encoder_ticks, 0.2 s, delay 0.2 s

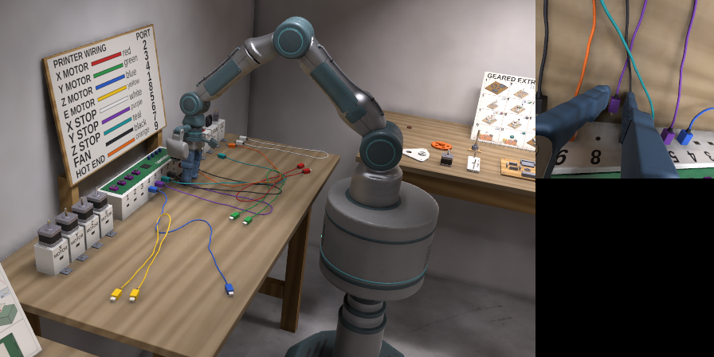R joints -6 40 95 14 44 -1, 619 106 869, 2 17 -99, 4 99 17, 24. Torso joints 143. Base. Camera -139 1629 1701, 27 -86 -43, -94 -34 7
1976,2506,3127,2205,2544,2035,24,143,0,0,2048

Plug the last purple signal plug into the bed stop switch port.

1978,2525,3106,2204,2547,2028,24,143,0,0,2048
